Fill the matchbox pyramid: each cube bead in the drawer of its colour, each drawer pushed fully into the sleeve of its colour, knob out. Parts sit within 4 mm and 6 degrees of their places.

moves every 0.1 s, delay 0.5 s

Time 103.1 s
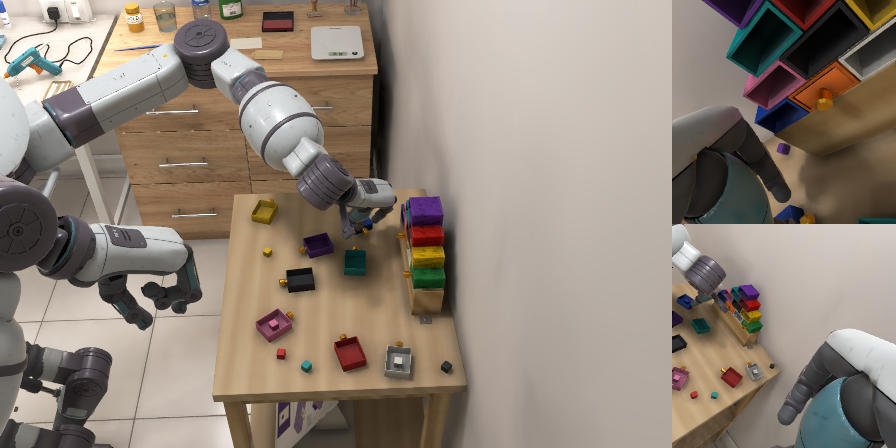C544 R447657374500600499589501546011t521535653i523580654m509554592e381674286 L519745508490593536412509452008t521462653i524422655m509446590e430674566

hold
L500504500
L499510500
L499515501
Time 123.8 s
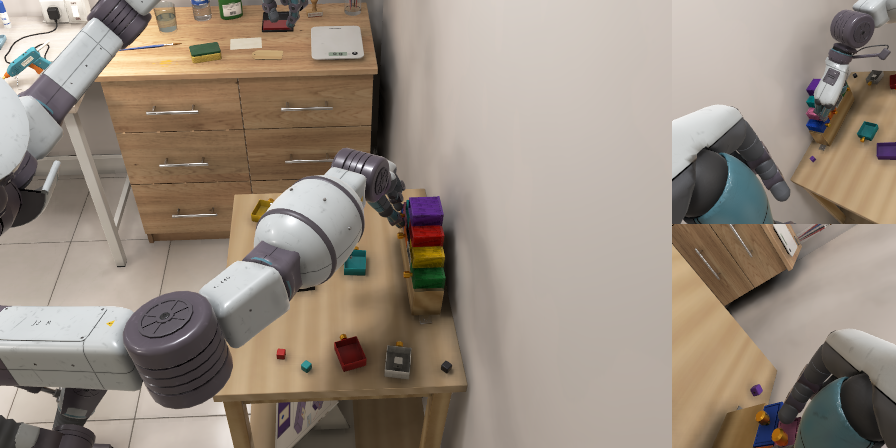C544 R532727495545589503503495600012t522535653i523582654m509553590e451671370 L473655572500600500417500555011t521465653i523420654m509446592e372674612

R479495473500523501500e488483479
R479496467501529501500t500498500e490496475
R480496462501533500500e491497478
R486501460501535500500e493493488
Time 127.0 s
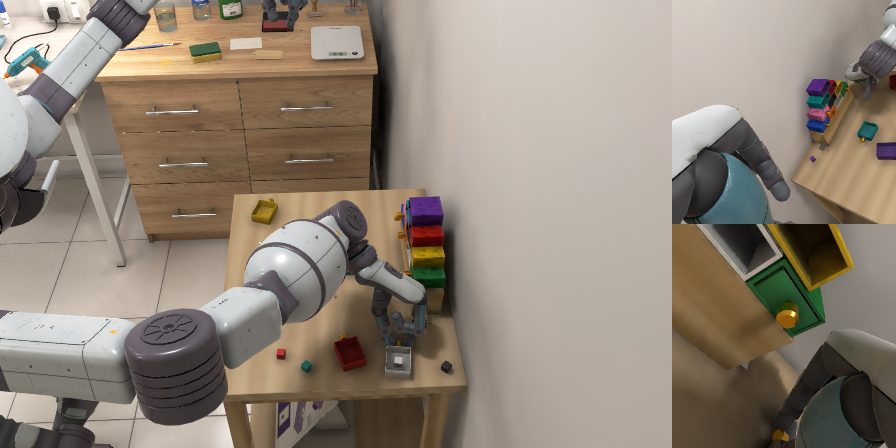C544 R531753434499589454598491481002t521541653i524573655m509554593e451674366 L473655572500600500417500555011t521465653i523420654m509446592e372674612

R500491500t502505499i501495499m500500496
Rm500500496
hold
Rm500501497
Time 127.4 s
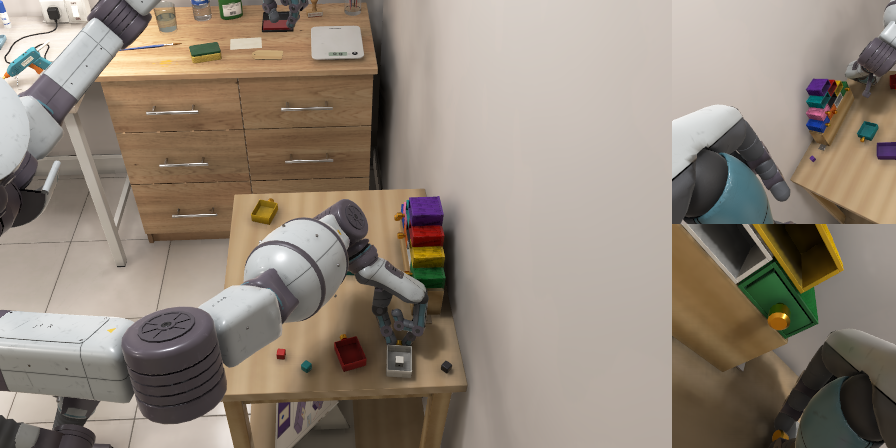C544 R531752433499589455598491481000t520542653i524571654m509553588e451672366 L473656572500600500417500555011t521465653i523420654m509446592e372674612

R500499500
R499495501498500498500
R497491502496498497500
R493489506496494498500
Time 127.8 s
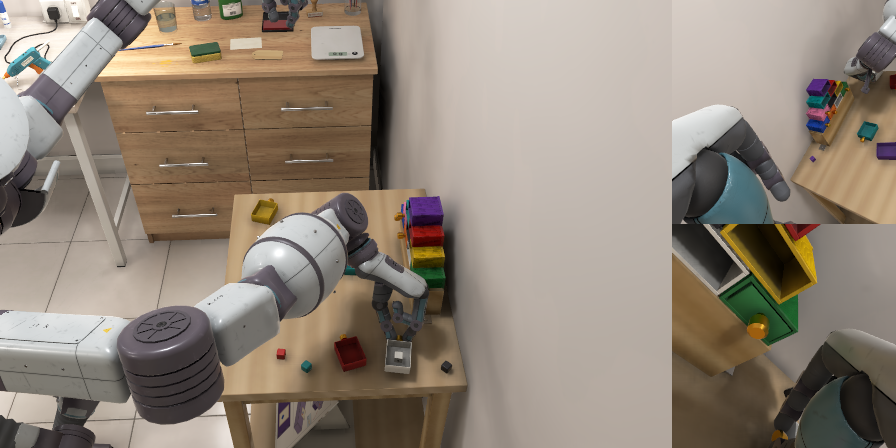C544 R531748433499589455598491481000t521542653i525571655m509554582e450671365 L473655572500600500417500555011t521465653i523420654m509446592e372674612

R488488508497489498500
R480488513499482499500e491486483
R474487516500476500500t501507498m500501499e487484475
R469485519500471500500e485486470
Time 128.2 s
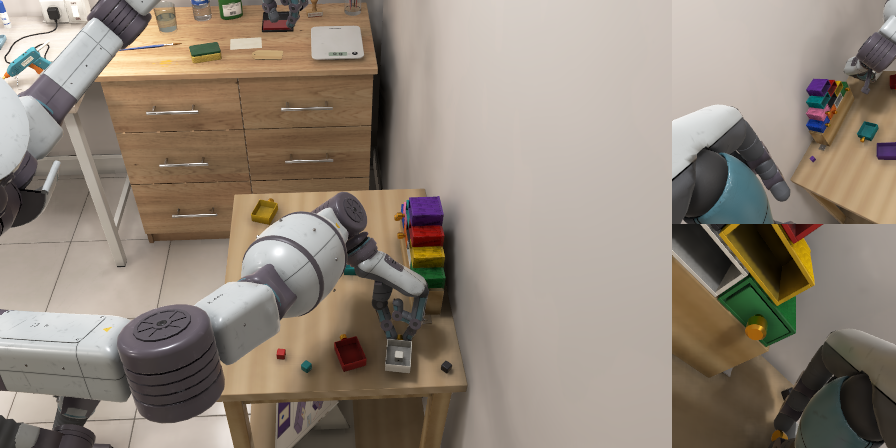C544 R531747434501589454598489481001t521542653i525571655m509555580e450670365 L473655572500600500417500555011t521465653i523420654m509446592e372674612

R466485522500468500500t501508498i501493498e483489466
R467485523500466500500t501509498i501491497e482492465
R471488522500466501500t501510497i501490496e483496467
R478489522501466501500t501512497i502488496m500500499e484500469
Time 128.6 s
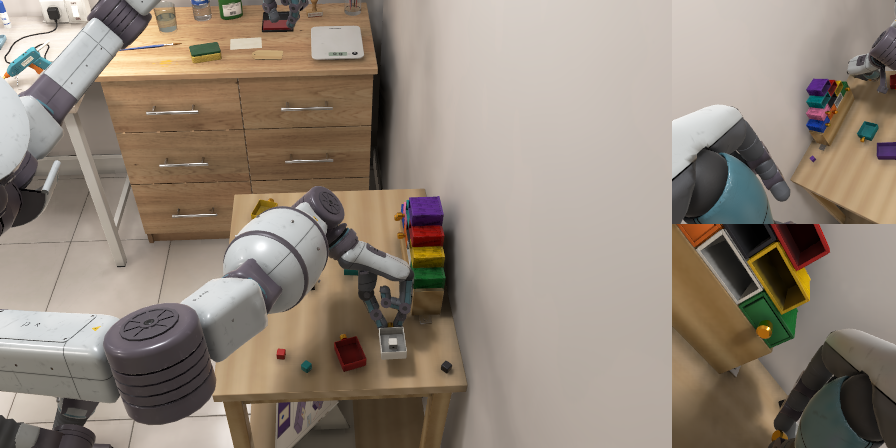C544 R525742438513587452599486502001t521542653i525571655m509555580e448666362 L473655572500600500417500555011t521465653i523420654m509446592e372674612

R483492522501466501500t501513496i502487496e485500472
R488496522501465501500e487502476
R494496522501465501500e490501483
R499500522501466501500t502513496e494499491
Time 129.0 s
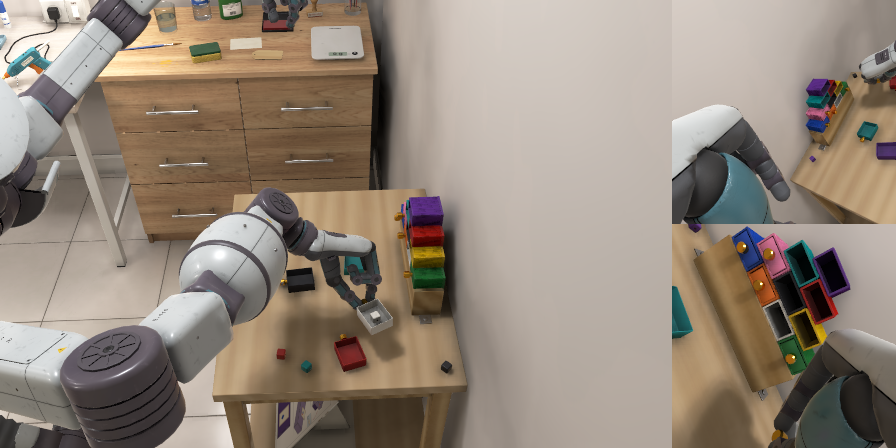C544 R513737446531586460590486541001t521542653i524571655m509556579e442660349 L473656572500600500417500555011t521465653i523420654m509446592e372675612

R504501521501467501500e497491501
R506501518501473501500
R507499514501479501500
R507500512500482501500
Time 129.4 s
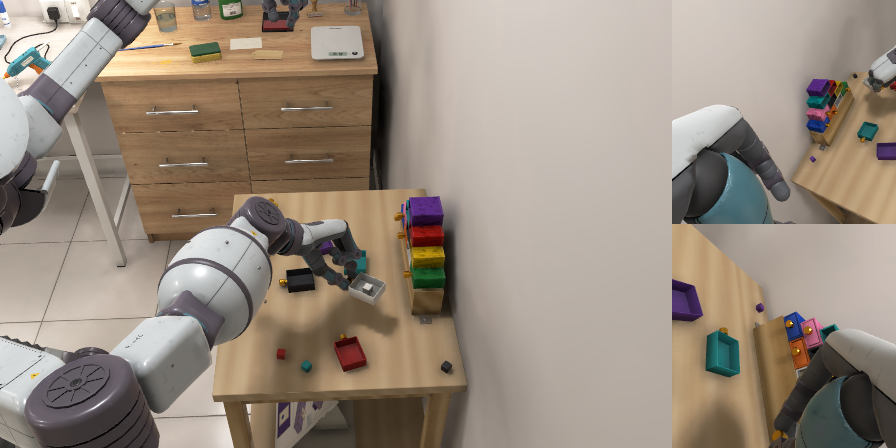C544 R505733457547586482554487583000t520543653i524571655m509556578e436660338 L473655572500600500417500555011t521465653i523420654m509446592e372674612

R512499510500485501500e511526502
R520501509499487501500
R523502505499491501500
R520500503
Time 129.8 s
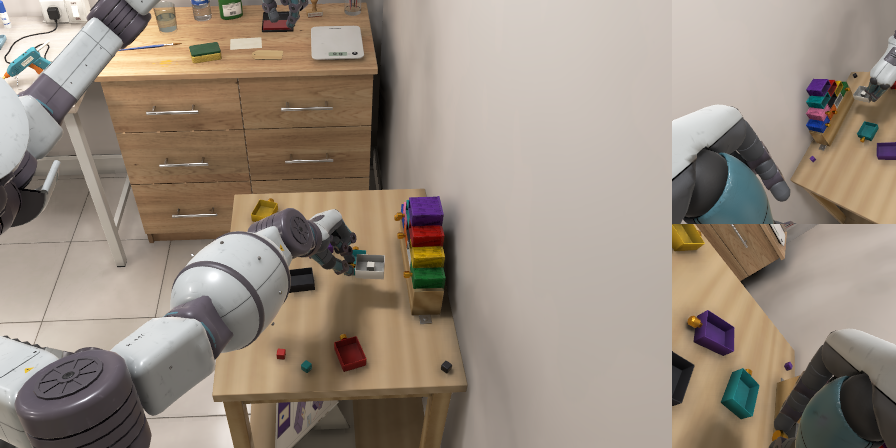C544 R506733467549587503515488598000t520543653i524571655m509556578e434656338 L473655572500600500417500555011t521465653i523420654m509446592e372674612

R511499501501499500500
hold
Rt502508498i502491497
Rt502504499i501495498
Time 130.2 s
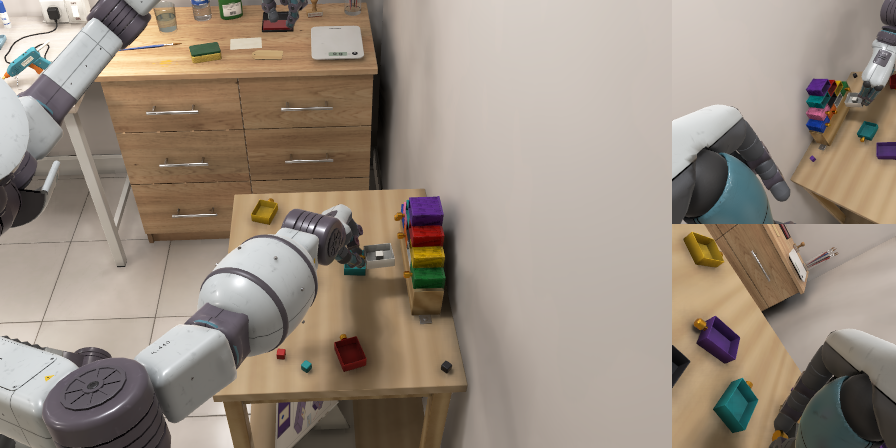C544 R510733471546588511496489599000t520543653i524571655m509556578e438664340 L473655572500600500416500555011t521465653i523420654m509446592e372674612

R501501500m500500501
hold
Rt501506498
R501500500
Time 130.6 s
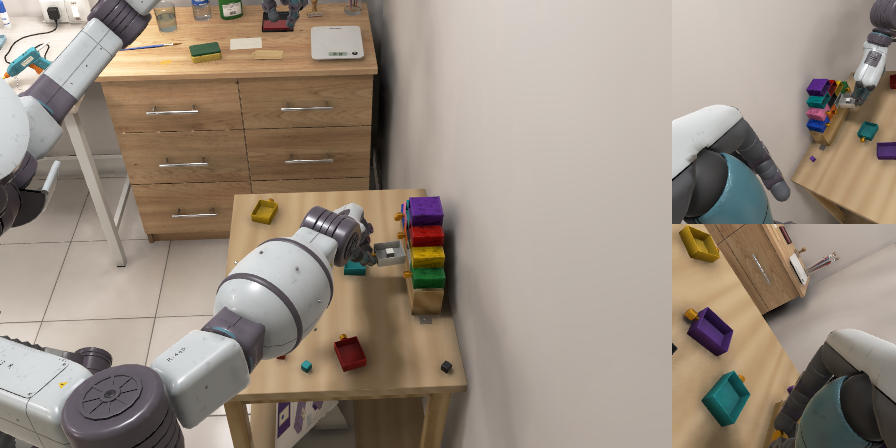C544 R516733472545588514492489599000t520543653i524571655m509556578e441670341 L473655572500600500417500555011t521465653i523420654m509446592e372674612

hold
hold
hold
R502501501499499499500
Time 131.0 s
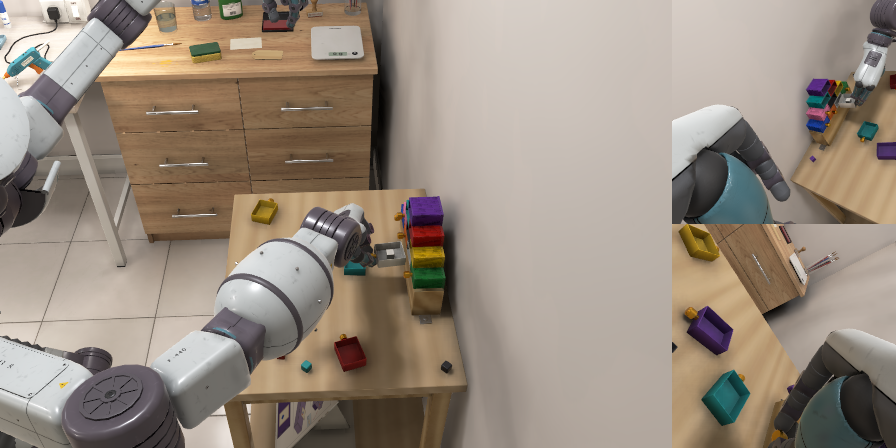C544 R516734472545588514492489599001t521542653i524571655m509556579e441670341 L473655572500600500417500555011t521465653i523420654m509446592e372674612

R505502501499498498500
R506502501e502502503
R506501500e501500502
R504499498
R503500496
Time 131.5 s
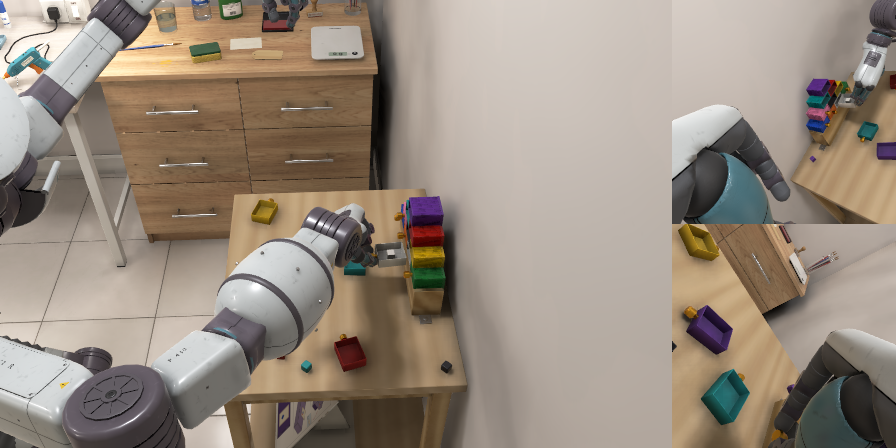C544 R516734472545588514492489599001t521542653i524571655m509556579e441670342 L473655572500600500417500555011t521465653i523420654m509446592e372674612

R503500500500504500500
R503500505500508500500
R501499506500506499500i501494498
Rt500505499
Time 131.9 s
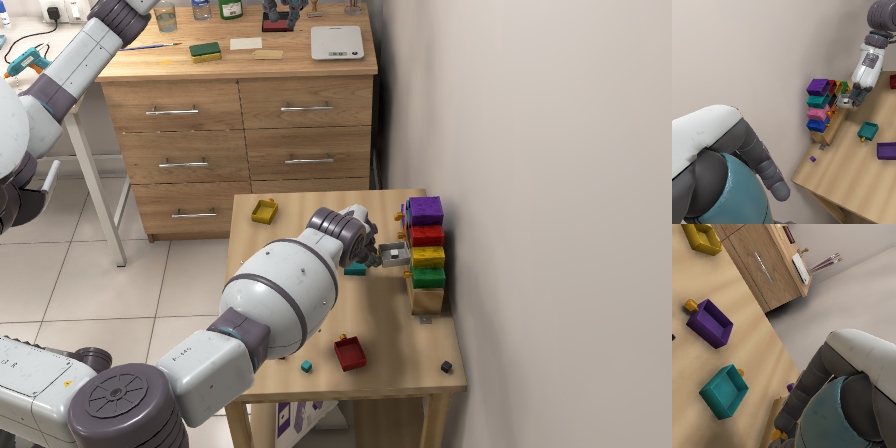C544 R519734472547587514490490599001t521542653i524571655m509556579e442671343 L473655572500600500417500555011t521465653i523420654m509446592e372674612

Ri500495499
hold
hold
Rt501507498i501494498
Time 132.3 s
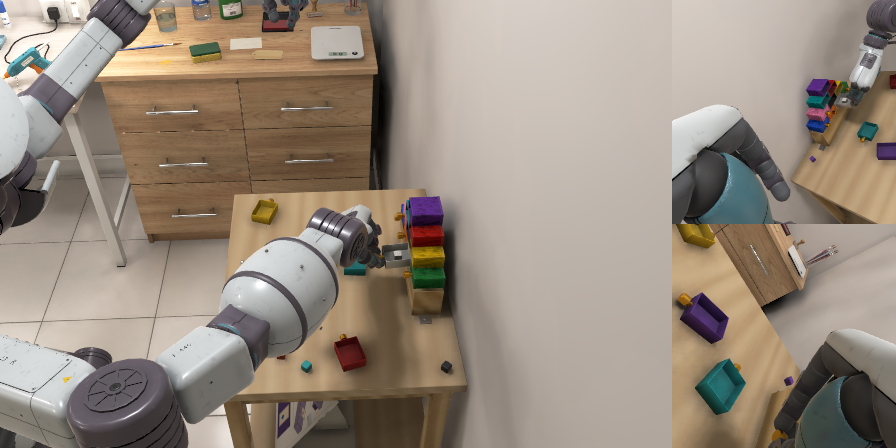C544 R520734472547587511496490599001t521542653i524571655m509556579e442668344 L473655572500600500417500555011t521465653i523420654m509446592e372674612

hold
R499500501
hold
hold
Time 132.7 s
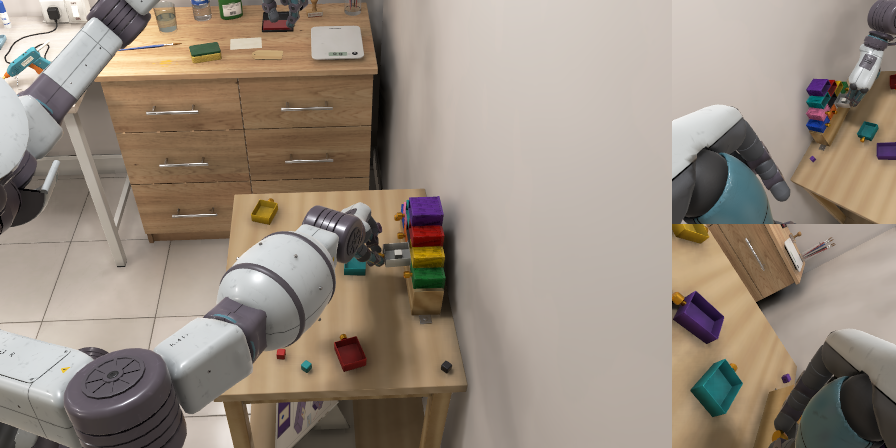C544 R520734473548587510497490599001t521542653i524571655m509556579e442666345 L473655572500600500417500555011t521465653i523420654m509446592e372674612

hold
R504500501501502501500
R509500502503504501500
R515501502e504502507
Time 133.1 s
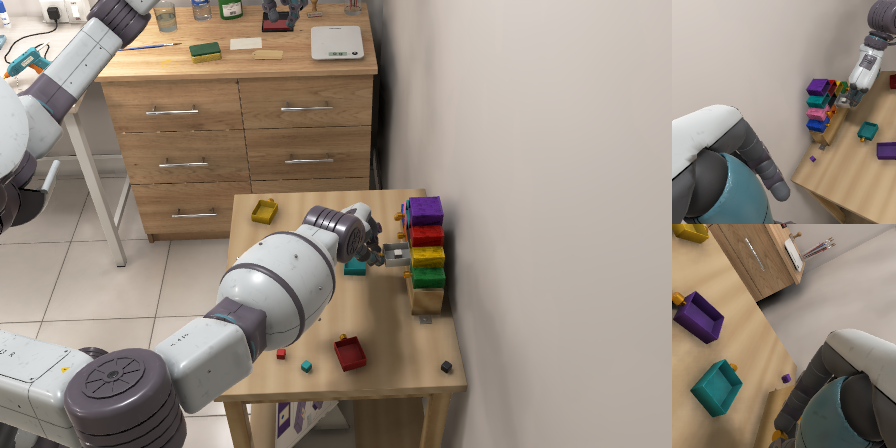C544 R520734473548587510497490599001t521542653i524571655m509556579e442666345 L473655572500600500417500555011t521465653i523420654m509446592e372674612

R518501501
R519500501
R518500501
R515499500
R511500500t501505499i501495499
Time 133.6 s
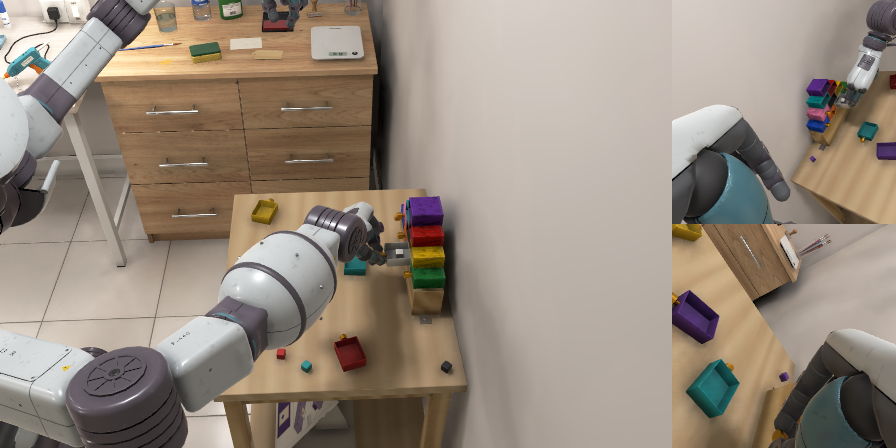C544 R521734473548587511500488599001t521542653i524571655m509556579e442666346 L473655572500600500417500555011t521465653i523420654m509446592e372674612

R507500500t500501500i500498500
R505501500t500499500i500500499
Ri500501500
Rt500499500
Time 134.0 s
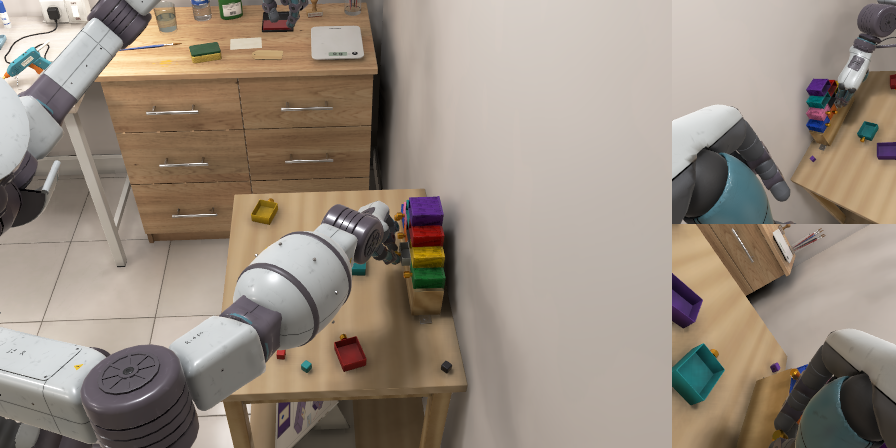C544 R529734474547587511501487599001t521542653i524571655m509556579e445670349 L473655572500600500417500555011t521465653i523420654m509446592e372674612

Rt500499500i500501500
Rt499496500i499503500
Rt500492500i499508499m500500502
Rt500492500m500497505
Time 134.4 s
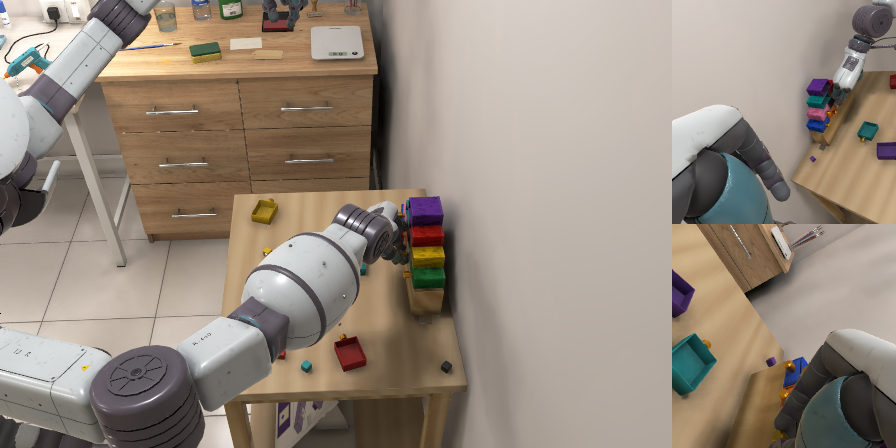C544 R532734474547587511501487599002t521542653i524572655m509556579e446673350 L473655572500600500417500555011t521465653i523420654m509446592e372674612

Rt500493500m500499509
Rt500498500m500500505
Rt500502501i499501501m500500503
Rt500504501m499500503
R499500500t500503500
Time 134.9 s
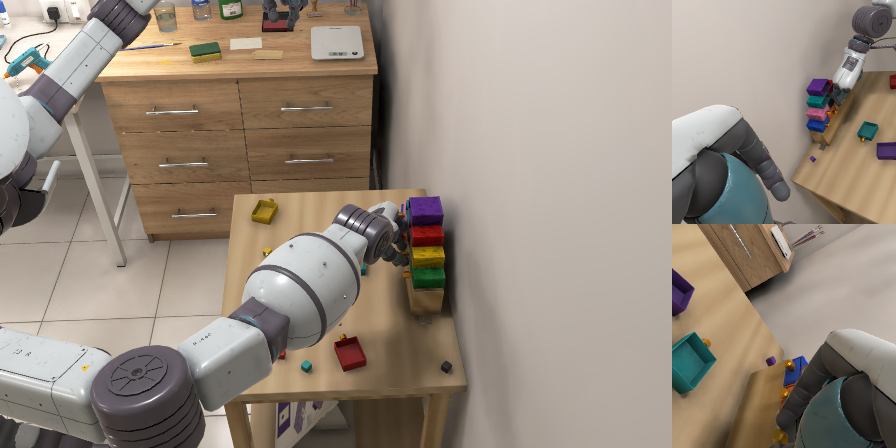C544 R533734474548587511501487599007t521538653i524576655m509556580e446673350 L473655572500600500417500555011t521465653i523420654m509446592e372674612

R493499500m500500503e498492498
R485498501500501500500m500500503e495486496
R473498504500503502500i500499500e493476498
R461500508499506505500m500501502e490465501
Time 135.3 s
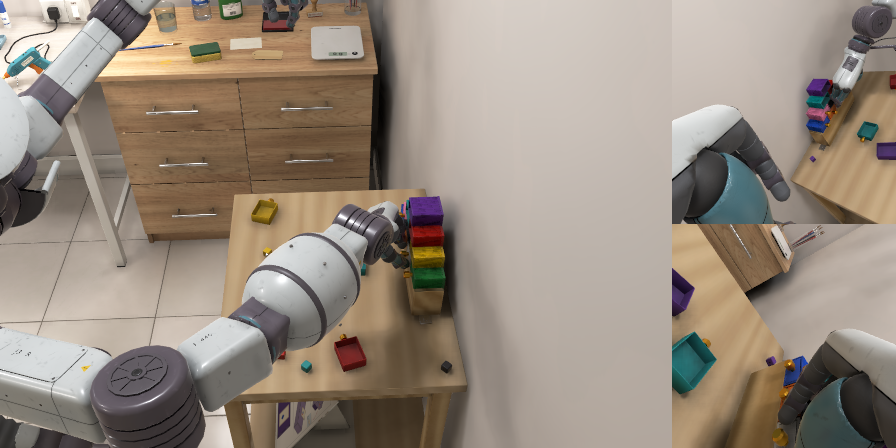C544 R533734474548587511501487599013t521533653i523580655m509554587e446673350 L473655572500600500417500555011t521465653i523420654m509446592e372674612

R453504514499509509500e492467506
R449506519499512512500e496476510
R448509520499514514500e501492509
R449509520499514514500e504501508
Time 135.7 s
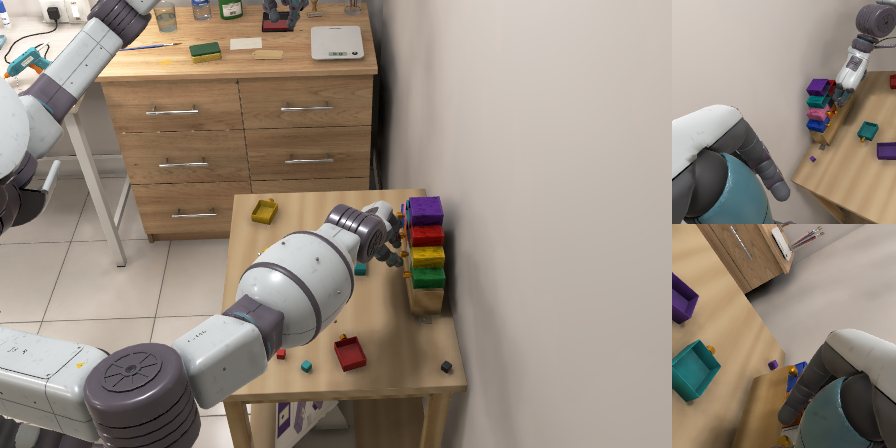C544 R529734474548587511502487599011t521536653i523581655m509554591e445670349 L473655572500600500417500555011t521465653i523420654m509446592e372674612

R449510519500514514500e504499510
R449510519501514513500e503494513
R448510519502515513500e503494514
R449510519503514513500e504498513
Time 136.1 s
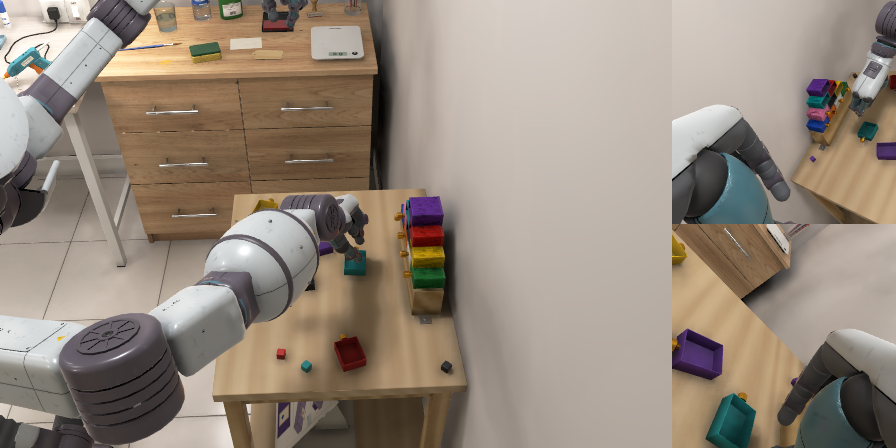C544 R511736479539592504515489598011t521536653i523580655m509554593e441657351 L473655572500600500417500555011t521465653i523420654m509446592e372674612

R455510516503512512500e504499512
R462509513502511510500e504500511
R473506509502508507500e503501508
R483504506501504505500
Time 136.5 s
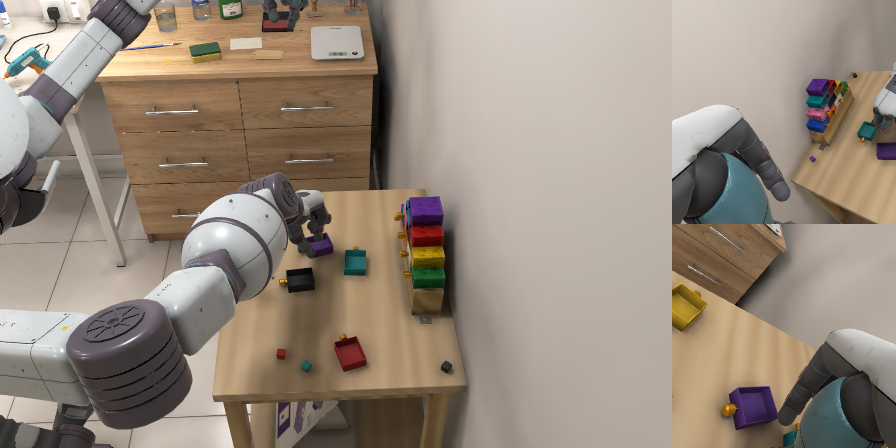C544 R485740487519598497540495592011t521536653i523580655m509554593e443656355 L473655572500600500417500555011t521465653i523420654m509446592e372674612

R492502503501502502500
hold
hold
hold
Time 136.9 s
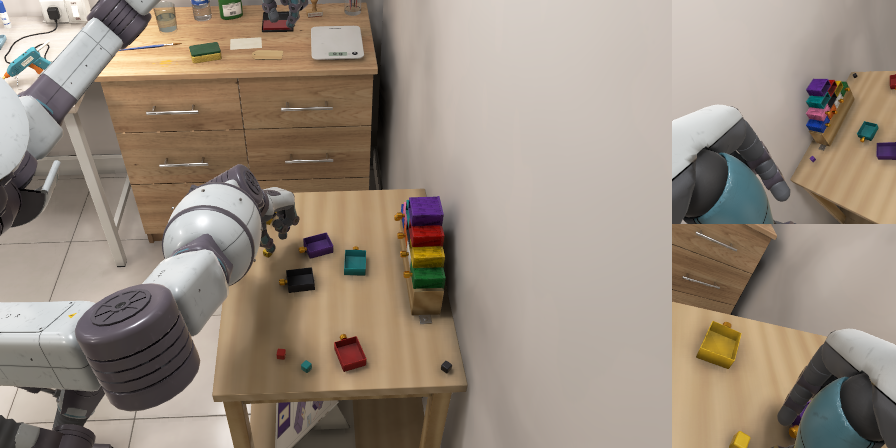C544 R468744492504600498555499584011t521536653i523580655m509554593e444655360 L473655572500600500417500555011t521465653i523420654m509446592e372674612

hold
hold
R499504501
R498509501500500501500
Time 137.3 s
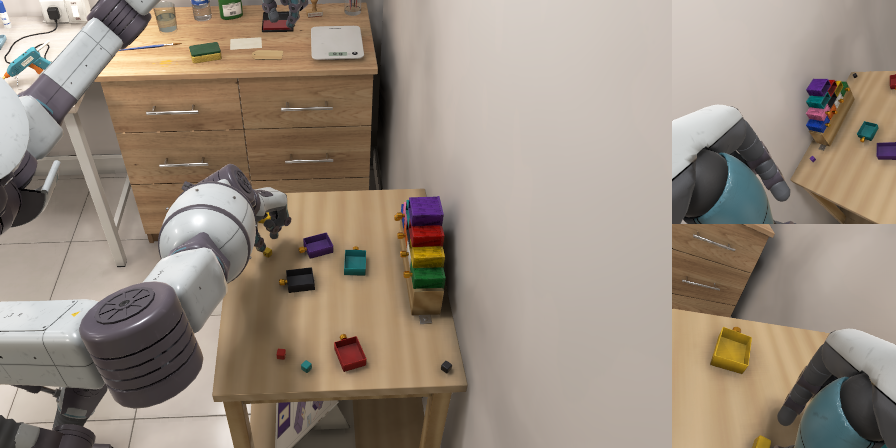C544 R463745494500600500558500581011t521536653i523580655m509554593e445656362 L473655572500600500417500555011t521465653i523420654m509446592e372674612

R498515501
R498516501t500501500i500497500
R498515501t500505500i501494500
R499511500t500508500i501493500e502504502
R500506500t500504500i501494500
Rt500504500
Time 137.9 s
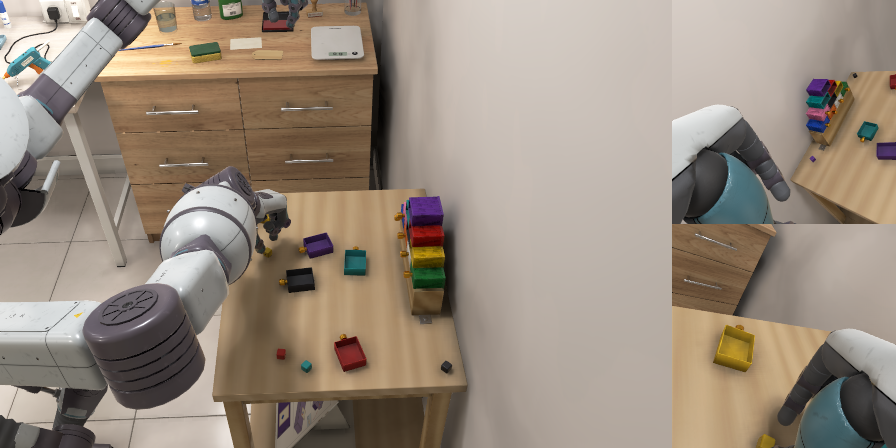C544 R463747494500600500558501581011t521536653i523580655m509554593e445657362 L473655572500600500417500555011t521465653i523420654m509446592e372674612

Rt501502499i501495498m500500499
Rt501505498i501493497m500500496
Ri501494498
Rt501507499i501494499m500500496
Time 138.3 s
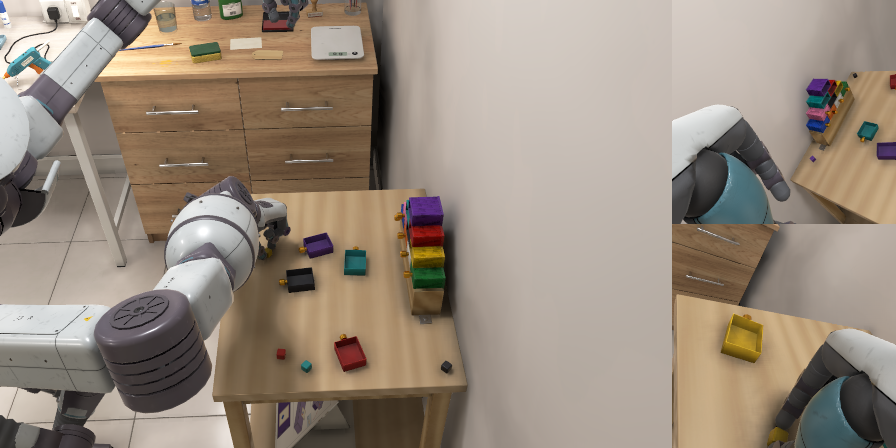C544 R462753494499600500558501581004t521541653i524575656m509555593e447661363 L473655572500600500417500555011t521465653i523420654m509446592e372674612

Rt501507499m500500496
Rm500500496
hold
Rm500500496
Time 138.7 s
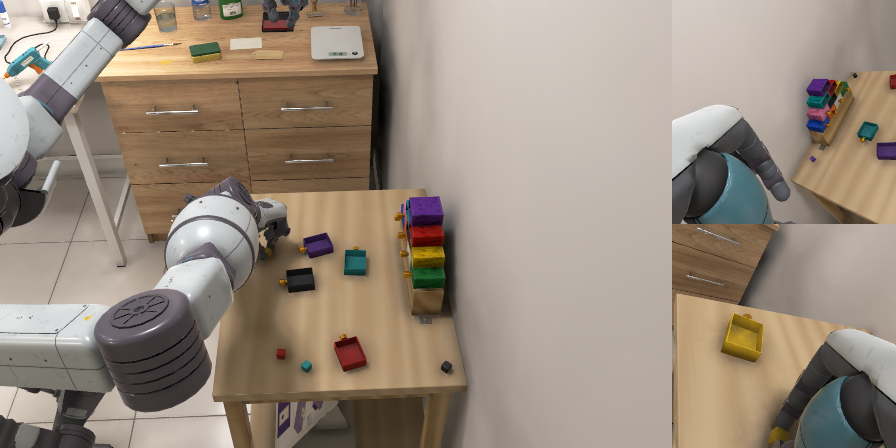C544 R462753495500600500558501581003t521540653i524572655m509555590e447661363 L473655572500600500417500555011t521465653i523420654m509446592e372674612

R500500499
hold
Rm500501498
hold
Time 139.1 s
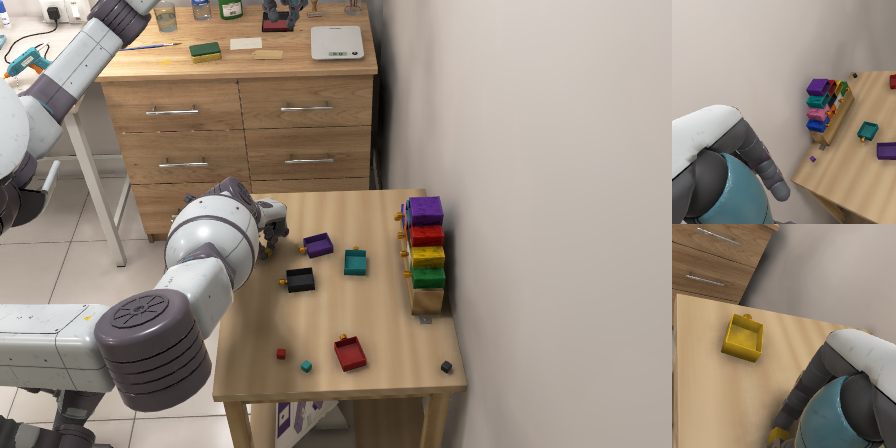C544 R462753495500600500558501581002t521541653i524573655m509555585e447661363 L473655572500600500417500555011t521465653i523420654m509446592e372674612

R501500500
hold
R500497500
R499492500
R499484503500501500500
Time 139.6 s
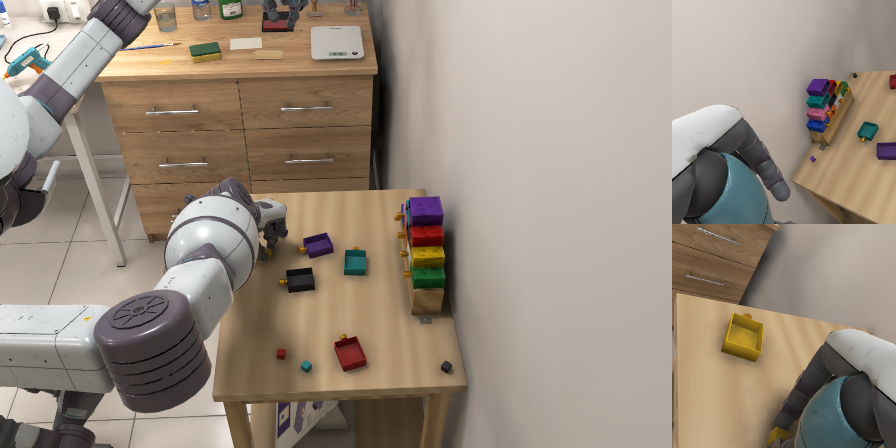C544 R462753494500600500558501581003t521541653i524573655m509555582e447661363 L473655572500600500417500555011t521465653i523420654m509446592e372674612

R499477508499502500500
R498477519499505500500e499481520
R496483533500509500500e503483536
R495491543500512500500e507490549
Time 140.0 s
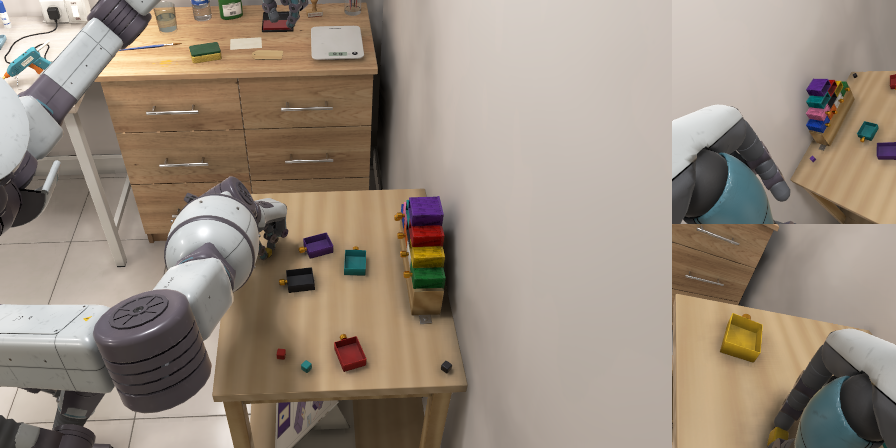C544 R462752494499600500558501581003t521541653i524573655m509556581e447660363 L473655572500600500417500555011t521465653i523420654m509446592e372674612

R495499549500514500500e512506553
R495504547500513499500e513517552
R496507541500512499500e510517548
R497505531500509499500e504506538
